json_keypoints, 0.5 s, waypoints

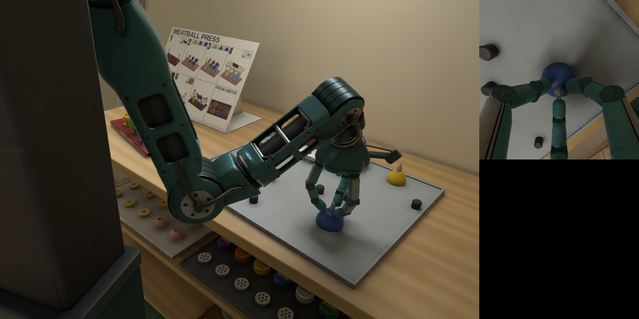R 314 -301 55, 0 0 -100, -95 32 0, 24, tips 0 -20 153, 17 10 152, -18 10 153. Base. Camera -317 -308 468, 84 28 -47, 33 -94 3
{"arm": {"points": [314.2, -301.3, 174.9, 335.1, -308.0, 54.9, 293.8, -294.0, 54.9], "thumb": [0.0, -20.1, 152.7], "index": [17.0, 9.8, 152.5], "middle": [-17.8, 10.3, 152.9]}, "base": [0.0, 0.0, 0.000]}

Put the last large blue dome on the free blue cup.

{"arm": {"points": [314.2, -301.3, 174.7, 326.9, -305.3, 54.7, 302.0, -296.7, 54.7], "thumb": [0.0, -10.1, 152.8], "index": [9.7, 5.5, 152.6], "middle": [-9.7, 5.5, 153.1]}, "base": [-0.1, 0.0, 0.000]}
